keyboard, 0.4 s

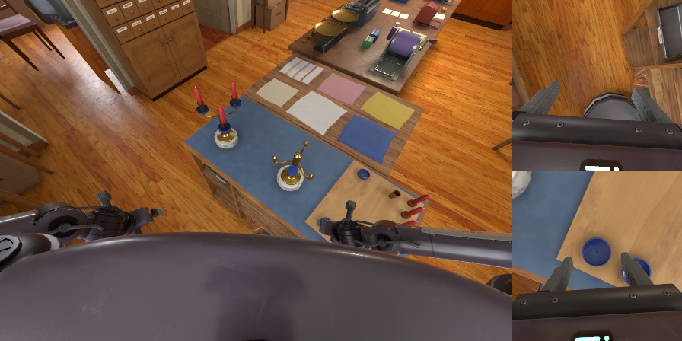R 284 718 158, 9 93 36, 97 -1 -23, 72. L -377 621 145, -16 95 26, 86 1 51, 110. Base. Camera 1543, 0 87 48, 100 0 0

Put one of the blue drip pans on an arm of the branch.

R> d1 f2
